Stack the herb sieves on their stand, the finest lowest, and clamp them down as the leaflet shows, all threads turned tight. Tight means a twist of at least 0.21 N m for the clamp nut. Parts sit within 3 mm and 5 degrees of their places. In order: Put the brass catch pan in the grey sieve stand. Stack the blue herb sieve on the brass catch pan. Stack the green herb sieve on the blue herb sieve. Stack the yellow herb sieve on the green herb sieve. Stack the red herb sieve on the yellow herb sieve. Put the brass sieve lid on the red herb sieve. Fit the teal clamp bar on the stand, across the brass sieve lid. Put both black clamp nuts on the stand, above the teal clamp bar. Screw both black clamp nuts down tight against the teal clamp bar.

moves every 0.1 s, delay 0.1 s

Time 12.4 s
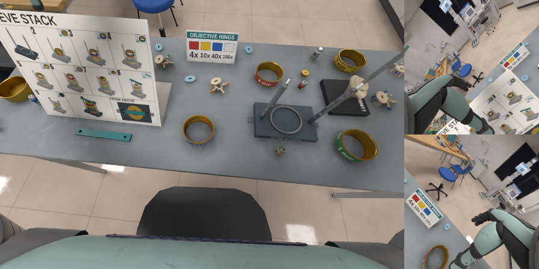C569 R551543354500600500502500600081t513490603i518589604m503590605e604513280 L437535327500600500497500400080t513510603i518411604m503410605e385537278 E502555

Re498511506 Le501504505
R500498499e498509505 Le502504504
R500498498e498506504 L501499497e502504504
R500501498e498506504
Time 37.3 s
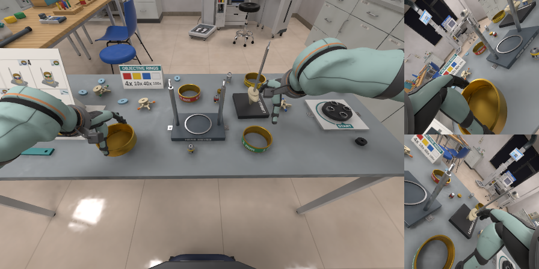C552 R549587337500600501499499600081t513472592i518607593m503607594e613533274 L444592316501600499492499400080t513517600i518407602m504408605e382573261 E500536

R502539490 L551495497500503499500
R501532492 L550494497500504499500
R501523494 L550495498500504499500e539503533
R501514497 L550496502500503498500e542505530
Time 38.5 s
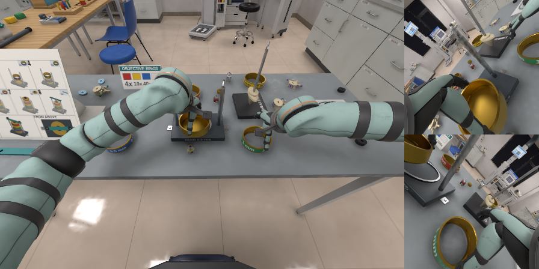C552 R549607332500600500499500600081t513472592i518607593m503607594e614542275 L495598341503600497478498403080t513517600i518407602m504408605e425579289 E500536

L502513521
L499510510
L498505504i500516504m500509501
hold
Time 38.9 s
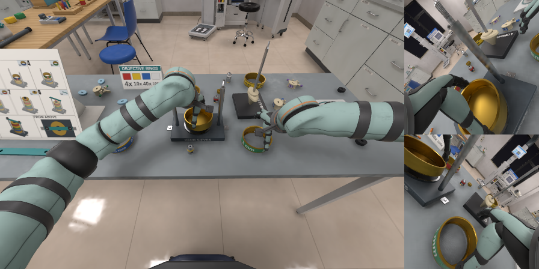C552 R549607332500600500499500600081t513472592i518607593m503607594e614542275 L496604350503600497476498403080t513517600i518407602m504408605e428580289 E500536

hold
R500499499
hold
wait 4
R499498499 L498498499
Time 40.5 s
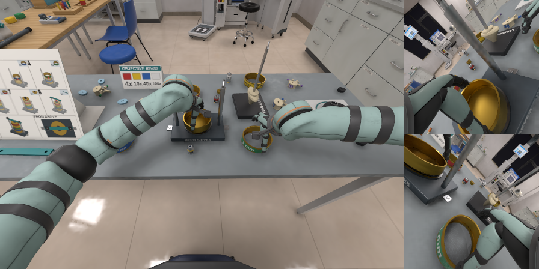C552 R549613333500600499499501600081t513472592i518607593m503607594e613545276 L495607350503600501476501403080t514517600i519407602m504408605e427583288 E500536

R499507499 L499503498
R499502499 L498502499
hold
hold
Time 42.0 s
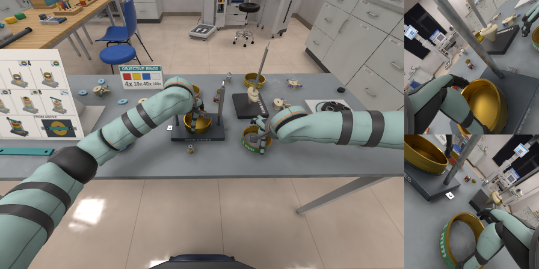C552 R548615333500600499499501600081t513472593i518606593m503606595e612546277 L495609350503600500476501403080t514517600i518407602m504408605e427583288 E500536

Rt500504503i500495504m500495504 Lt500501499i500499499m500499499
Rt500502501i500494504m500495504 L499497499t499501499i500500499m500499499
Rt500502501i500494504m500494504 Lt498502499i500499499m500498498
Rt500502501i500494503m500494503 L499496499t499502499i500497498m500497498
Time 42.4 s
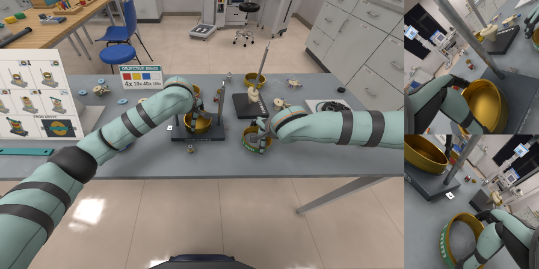C552 R548615333500600499499501600081t513477596i517599598m503600599e612546277 L495608350503600501476501403080t514519599i518405602m504407604e427583287 E500536

Rt500503502i500494503m500494503 L499492498t502507495i500491493m500489493
Rt500503502i501500500m500495503 L498488497t498509492i500485487m500487491
Rt500504503m500495503 L493484489t498506495i500488489
Rt500499499i500502499m500495502 L487482479t499502498i499495496
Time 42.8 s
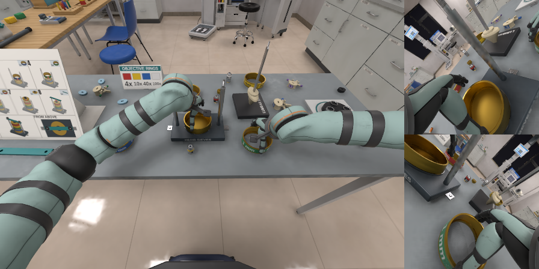C552 R548615333500600499499501600081t513480598i518596600m503594604e612546277 L494604348503600501476502403080t512529592i518393592m504394595e425582288 E500536

Rt500503501i500498501m500499500 L479486468
Rt500509503i499493503m500497500 L473492459500500501500m499500499
Rt500515505i499490503m500495500 L468497456
R499499499i500491503m500493501 L464500459
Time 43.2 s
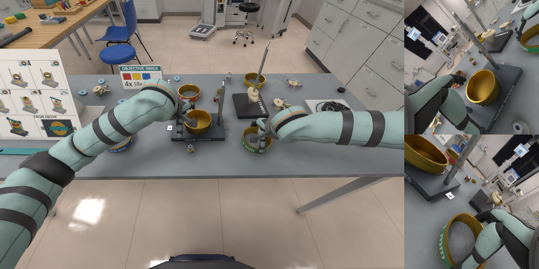C552 R548615333500600499498501600081t513482599i518594601m503593603e612546277 L485600334503600502476502403080t513528592i518393592m504393594e416583284 E500536

Rt500513504i500490503m500492501 L459501466
Rm501492502 L454501474498500501500
L449501486
L447501498499500501500
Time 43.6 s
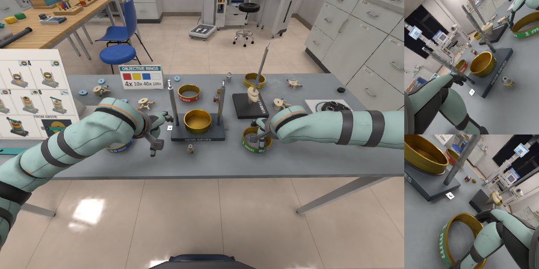C552 R548615333500600499498501600081t513484600i518594601m503594604e612546277 L463601321502600501476501403080t513528592i518393592m503393593e392582269 E500536

L446501506e469495467
L447501510e475496470
L449501513500500501500e480494474
L451502516e486494480
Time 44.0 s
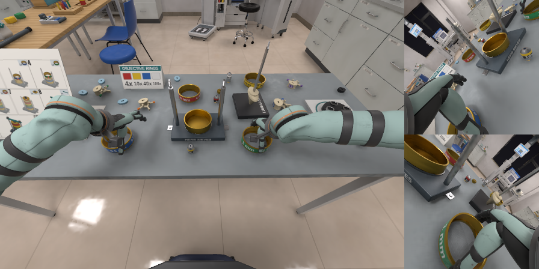C552 R549614333500600499498501600081t513484600i518594601m503594604e613546277 L440602325502600501475501403080t513528592i518393592m503393593e380579255 E500536

L456504515500499501500e491497485
L464506513e495501490
L478508508500500501500e499505495
L490510503
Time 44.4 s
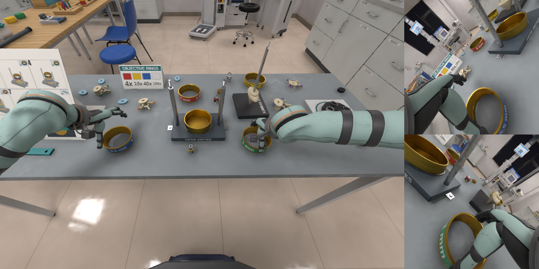C552 R549614333500600499498501600081t513484600i518594601m503594604e613546277 L424605331501600500476500403080t513528592i517393592m503393593e377579249 E500536

L497506500
L500501499
Rt500511503i499489504m500491502
hold
hold
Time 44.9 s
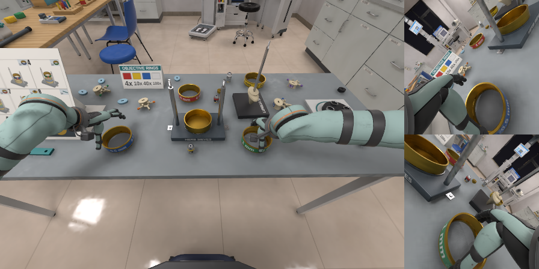C552 R548614333500600499498501600081t513484600i518594601m503594604e613546277 L424607331501600500476500403080t513528592i517393592m503393593e377580248 E500536

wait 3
L501499500
hold
L501498499
Rt499510503 L501498499
hold
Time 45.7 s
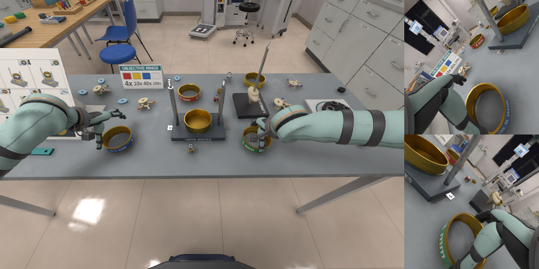C552 R548614333500600499498501600081t513484600i518594601m503593604e613546277 L424607331501600500476500403080t513528592i517393592m503393593e378580248 E500536

L500499499
L500503499
L501508499500500501500
L501512499
L501514499
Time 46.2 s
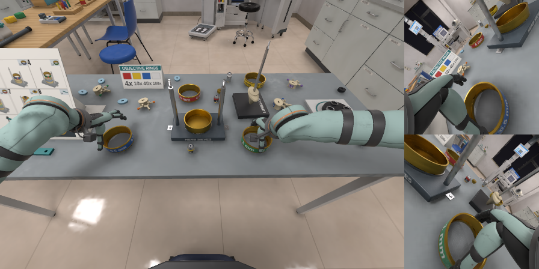C552 R548614333500600499498501600081t512483600i518594601m503593604e613546277 L424610331500600500476500403080t513528592i517393592m503393593e378582248 E500536

L501511499
L500506499
L500502499
hold
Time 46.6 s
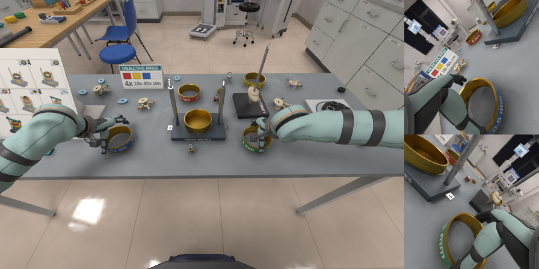C552 R548614333500600499498501600081t512483600i518594601m503593604e613546277 L424614331500600500476500403080t513528592i517393592m503393593e379584247 E500536

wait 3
Rt500509502m501491501 Lt500496503i500506504m500504504
hold
Lt500496503i500506504m500505504
Li500504504m500506504
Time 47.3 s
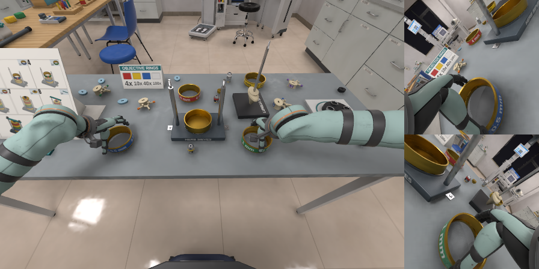C552 R548614333500600499498501600081t513484600i518594601m503593604e613546277 L424615331500600500476500403080t513525595i517398596m503396597e379584247 E500536

Lt500498501i500504503m500506504
Lt500498501i500506503m500505503
Lt500497502i500508504m500505503
Lt500496502i500501500m500505503
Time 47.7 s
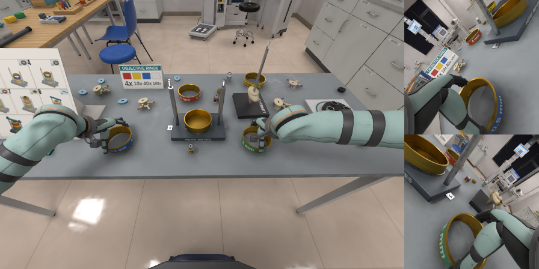C552 R548614333500600499498501600081t513484600i518594601m503593604e613546277 L424615331500600500476500403080t513522597i517403600m503403601e379584247 E500536

Ri499487504m501490502 Lt500496503m500505503
Lt500501500m500505503
Lt500499500i501500500m500501500
Lt500493502i500504502m500503500
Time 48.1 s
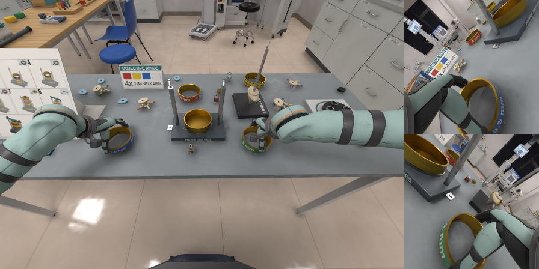C552 R548614333500600499498501600081t513484600i518594601m503593604e613546277 L424615331500600500476500403080t513521598i517404599m503407604e379584247 E500536

Lt500486505i500508503m500504500
Lt500486505i500509503m500506501
Li500509503m500508501
Lt500487504m500509502
hold
Lt499488503i500509503
hold
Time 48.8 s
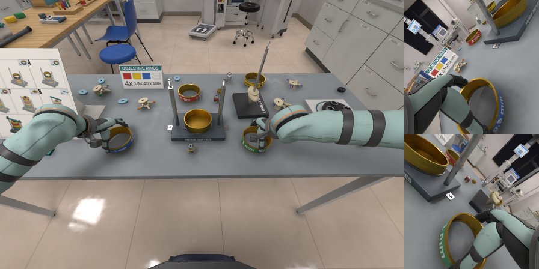C552 R548614333500600499498501600081t513484600i518594601m503593604e613546277 L424615331500600500476500403080t513516600i518406601m503406604e379584247 E500536

L501497499
L501492499
L503484499
L508475498
L517468496
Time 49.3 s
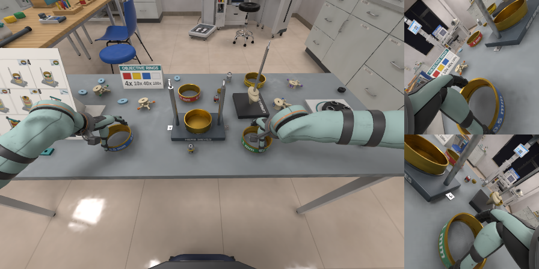C552 R549614333500600499498501600081t513484600i518594601m503593604e613546277 L426609331500600500476500403080t513515600i518406600m503406604e378580249 E500536

L529465494
L537466493
L541468492t499490503i499511504e515490529
L542470491
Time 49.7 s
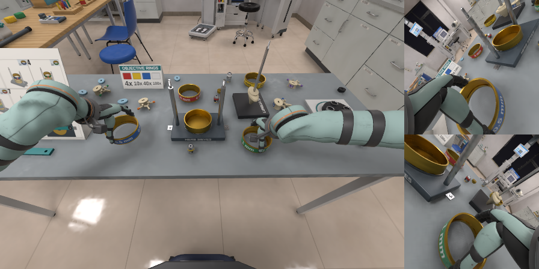C552 R548614333500600499498501600081t513484600i518594601m503593604e613546277 L441595328499600500476500403080t513515600i518406601m503406604e381574260 E500536

L543472491
L543472492
L543471492
L543472491
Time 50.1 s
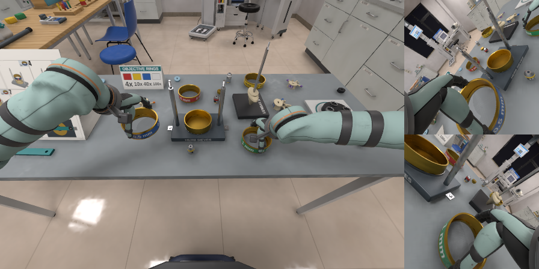C552 R548615333500600499499501600081t513484600i518594601m503593604e612547277 L460583325499600500476500403080t513516600i518406601m503407604e391566274 E500536

L543472490e531480530
Rt498508502 L543472493e534479529
L542472497t498490502i500510503m501509501e536477526
L539475508e538482522
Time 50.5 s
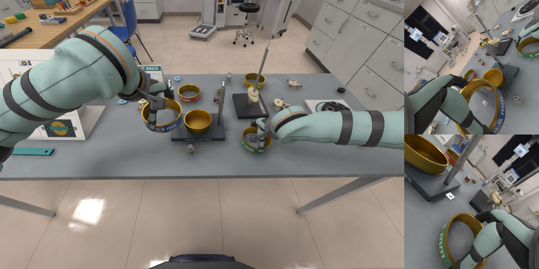C552 R548614333500600499498501600081t513484600i518594601m504593604e612546277 L476573323499600500476500403080t513516600i518406601m503407604e401558284 E500536

L534480523e539492519
L528488535
L522495543
L516507542
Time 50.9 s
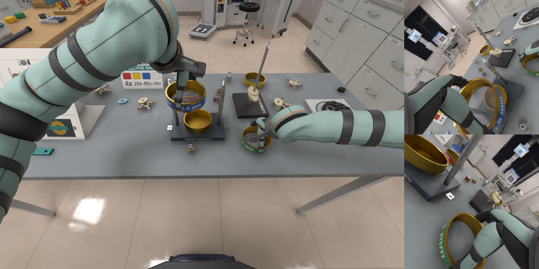C552 R548614333500600499498501600081t513484600i518594601m504593604e612546277 L491566335499600499476499403080t513515600i518405601m504406604e418552293 E500536

L511524535
L507538524
L503546514
L500546506t498492502i499512504m500511502
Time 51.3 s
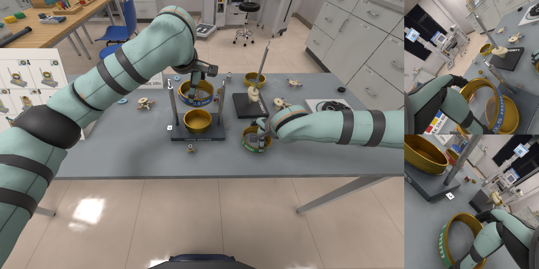C552 R548614333500600499499501600081t513484600i518594601m504593604e612546277 L496581349499600499476499403080t513515600i518405601m504406604e428563294 E500536

L499542501
L498533500
L498522499
L499512499
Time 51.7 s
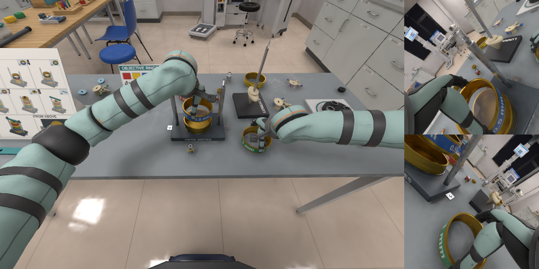C552 R548614333500600499499501600081t513484600i518594601m504593604e612546277 L496595349500600500476500403080t513516600i518406601m503407604e427570292 E500536

hold
L499499499
hold
hold
Ri499486504m501489502
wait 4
L499498498
hold
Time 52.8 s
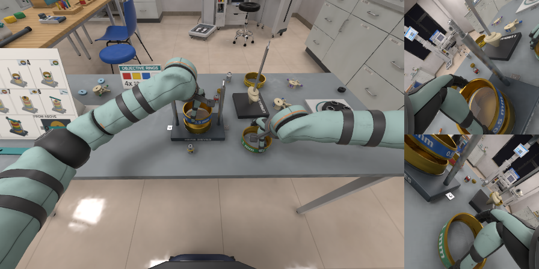C552 R548614333500600499499501600081t513484600i518594601m504593604e612546277 L496597349500600500476500403080t513516600i518406601m503407604e427573292 E500536

hold
L499498499
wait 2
L500501499
L500504499500500499500
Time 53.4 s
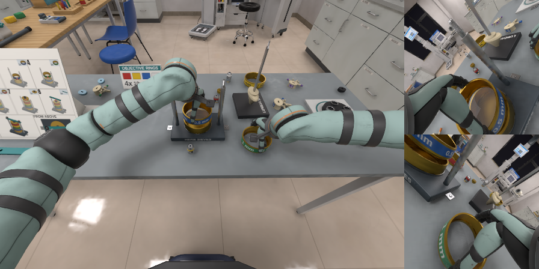C552 R548614333500600499499500600081t513484600i518594601m504593604e612546277 L496598349500600500476500403080t513516600i518406601m503407604e427573291 E500536

L500505499500500498500
L499504499
L499504499
L500504499
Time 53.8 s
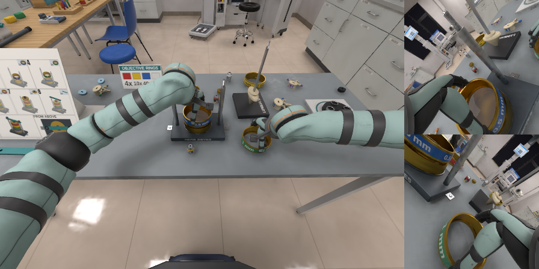C552 R548614333500600499499501600081t513484600i518594601m504593604e612546277 L496600349501600500476500403080t513516600i518406601m503407604e426575291 E500536

L500503499
L499502499
hold
hold
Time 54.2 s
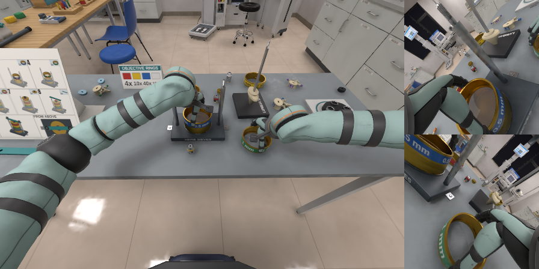C552 R548614333500600499499501600081t513484600i518594601m504593604e612546277 L495602350501600500476500403080t513516600i518406601m503407604e426576290 E500536

hold
L500499499
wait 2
Lt498494502i500509503m501508502
L500498499t500498500i500503501m500503500
Lt500501500i500499500m500499500
R500499499 L499497499t500501499i500499499m500499499
R500495499 L499496499t499501499i500498499m500498499
R499490498 L500495499t500502499i500498498m500498498
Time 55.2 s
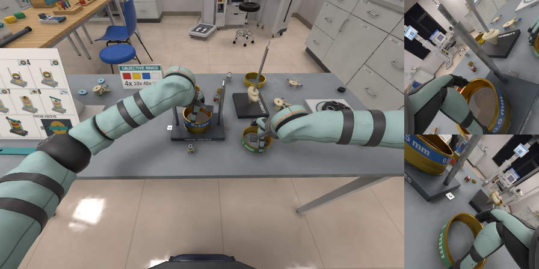C553 R548614333500600499499501600081t513484600i518594601m504593604e612546277 L496601349501600500476500403080t513518599i518404600m503405603e426575290 E500536

R497479497500499500500 L500493499t504505497i500494496m500493495
R492470496501497500500e499483499 L499489498500501500500t499510493i500489492m500488491
R481466491500496500500 L499480498500503500500t498507494i500492494
R470467486500495500500 L499471499500504500500t499504496
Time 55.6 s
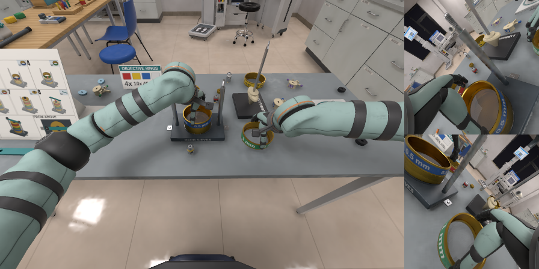C552 R544603331500600500495500600081t513483600i518593601m504593604e611540277 L496597350501600500474500404080t513527594i518394593m503394595e426573291 E500536

R462473486500495500500 L497462499500505500500t500502498
R458478487500495500500 L495456501500506500500
R455481488500495500500 L489457503500506500500
R454482490500495500500 L481462506500506500500
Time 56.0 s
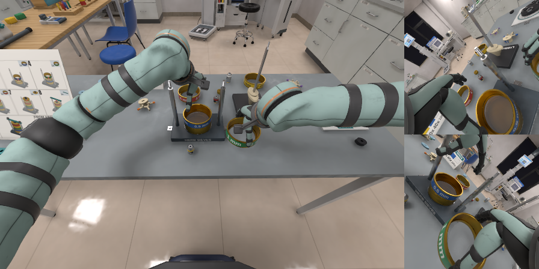C552 R527594325500600500487500599081t513483600i518593601m504593604e601535284 L493580351501600500466500406080t513528592i518394592m503392594e425563293 E500536

R453484494500495500500 L470473510500507500500
R453485499500494500500 L461483513501507500500
R457488512500494500500 L457489514500506500500e482502495
R463490525500495500500e468501513 L458492514500506501500
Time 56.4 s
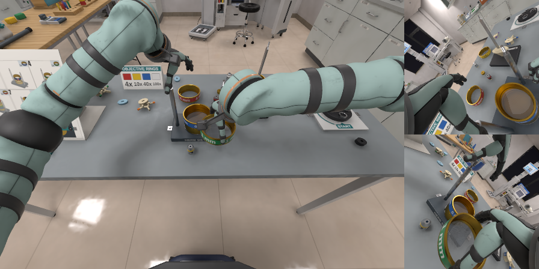C552 R507588326501600499479501598081t513483600i518593602m504593604e585533292 L478571356501600500456500410080t513528592i518394592m503392594e417560292 E500536

R473494535500495501500 L464499514500505501500
R482497541501495501500 L470503512501503500500
R489501540501497501500 L479505508
R492503534 L488504505
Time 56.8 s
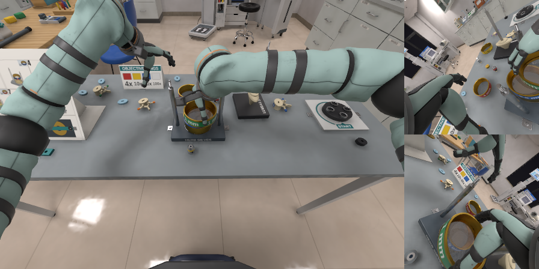C552 R497587342501600499473502596081t513483600i518593601m504593604e574536296 L464572361501600500451501413080t513528592i518394592m503392594e412561289 E500536

R496505522501499501500 L495502502500500501500
R499507510
R501504503
R502500500
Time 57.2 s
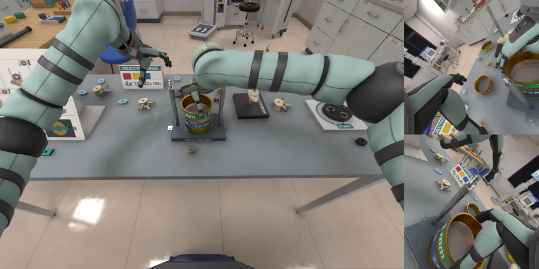C552 R495590349500600499472501596081t513483600i518593602m504593604e571540297 L463573362500600500451500413080t513528592i518394592m503392594e412562289 E500536

R501499499501500500500
hold
hold
hold
hold
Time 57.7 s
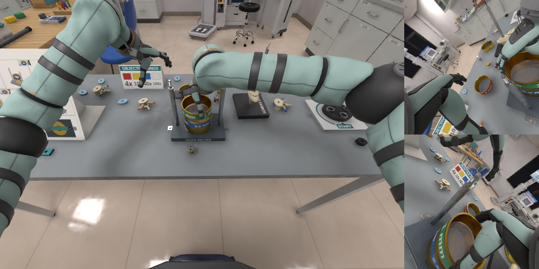C552 R495590349500600500472500596081t513483600i518593602m504593604e571540297 L463573362500600500451500413080t513528592i518394592m503392594e412562289 E500536

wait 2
R502497498 L501498498
L502498498
hold
R501498499
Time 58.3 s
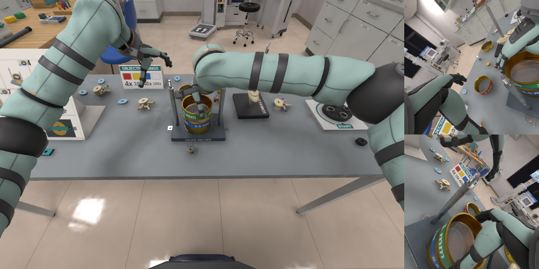C552 R495590349500600500472500596081t513483600i518593602m504593604e571540297 L463573362500600500451500413080t513528592i518394592m503392594e412562289 E500536

hold
R501499499
R501501500
R501503500
R501504500499500499500
R501505499
